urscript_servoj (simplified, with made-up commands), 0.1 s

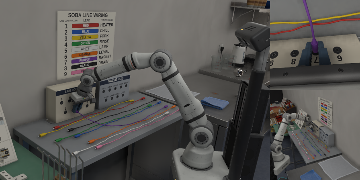R joints 12 30 86 -16 43 38, 697 -179 58, 31 -26 -91, 65 76 0, 13. Torso joints 370. Base. Camera 436 1271 681, -3 -95 -32, -100 0 9
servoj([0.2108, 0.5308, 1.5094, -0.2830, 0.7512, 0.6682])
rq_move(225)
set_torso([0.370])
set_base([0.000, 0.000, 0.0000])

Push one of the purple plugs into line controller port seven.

servoj([0.2204, 0.5530, 1.4751, -0.2793, 0.7517, 0.6544])
rq_move(255)
set_base([0.000, 0.000, 0.0006])
